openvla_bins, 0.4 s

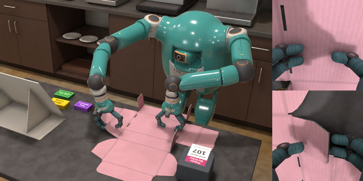R -112 173 1553, 26 89 36, -89 8 45, 43, tips 0 -31 129, 12 30 131, -12 29 130. L 158 177 1573, -1 88 47, -92 -19 34, 45, tips 0 31 130, 12 -31 131, -12 -31 131. Base. Camera 910, 1 -88 -48

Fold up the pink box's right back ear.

151 116 110 127 130 124 87 128 128 128 128 128 128 128 128 128 128 128 128 128 128 128 98 128 128 128 128 128 128 128 128 128 128 128 128
